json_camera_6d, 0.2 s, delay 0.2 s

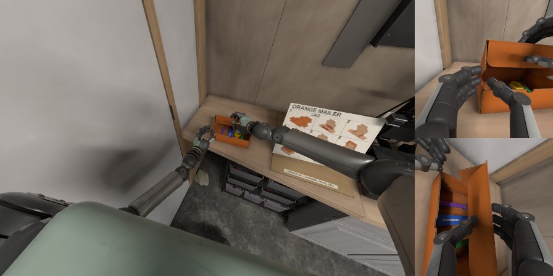R 160 -98 807, -35 -30 89, 20 -95 -24, 22, tips 0 -20 144, 23 21 147, 0 20 146, -23 19 146. L 16 -44 835, 45 -71 53, 89 35 -29, 9, tips 0 15 144, 23 -12 146, 0 -12 147, -23 -19 147. Base. Camera 717, 0 -64 -77
{"right": {"position": [0.160, -0.098, 0.807], "rotation": [-0.914, -0.099, -0.394, 0.204, -0.950, -0.236], "gripper": 0.022, "thumb": [0.000, -0.020, 0.144], "index": [0.023, 0.021, 0.147], "middle": [0.000, 0.020, 0.146], "ring": [-0.023, 0.019, 0.146]}, "left": {"position": [0.016, -0.044, 0.835], "rotation": [-0.023, -0.608, -0.793, 0.891, 0.348, -0.292], "gripper": 0.009, "thumb": [0.000, 0.015, 0.144], "index": [0.023, -0.012, 0.146], "middle": [0.000, -0.012, 0.147], "ring": [-0.023, -0.019, 0.147]}, "base": [0.000, 0.000, 0.000]}

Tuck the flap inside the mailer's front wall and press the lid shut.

{"right": {"position": [0.154, -0.068, 0.814], "rotation": [-0.922, -0.062, -0.383, 0.187, -0.936, -0.298], "gripper": 0.024, "thumb": [0.000, -0.022, 0.145], "index": [0.023, 0.021, 0.146], "middle": [0.000, 0.021, 0.146], "ring": [-0.023, 0.020, 0.146]}, "left": {"position": [-0.012, -0.010, 0.791], "rotation": [-0.023, -0.605, -0.796, 0.891, 0.349, -0.292], "gripper": 0.026, "thumb": [0.000, 0.024, 0.144], "index": [0.023, -0.022, 0.146], "middle": [0.000, -0.022, 0.146], "ring": [-0.023, -0.027, 0.146]}, "base": [0.000, 0.000, 0.000]}
